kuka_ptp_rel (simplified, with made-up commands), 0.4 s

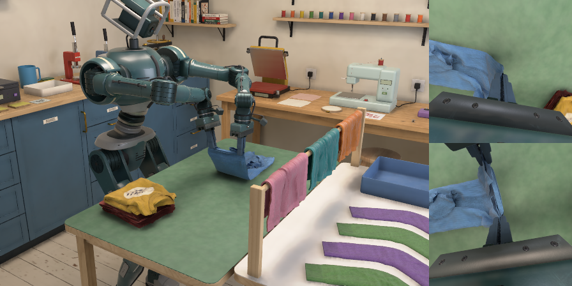R joints 90 0 -105 102 -110 85 104, 385 58 922, 32 -8 -94, -1 -100 9, 3. L joints 83 22 -93 80 87 -79 -120, 516 61 918, 1 -8 -100, 2 -100 8, 4. Torso joints 420. Base. Camera 1334 -1368 1534, -52 79 -33, 83 55 0

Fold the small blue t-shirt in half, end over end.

R: PTP_REL {A1 0.01, A2 0.17, A3 -0.01, A4 0.16, A5 -0.04, A6 -0.06, A7 0.01}
R: GRIP(0.4)
L: PTP_REL {A1 0.02, A2 -0.16, A3 -0.02, A4 -0.12, A5 -0.01, A6 -0.05, A7 0.05}
L: GRIP(0.0)
SET_base({forward -1.6, left 55.4, turn_left 0.01})
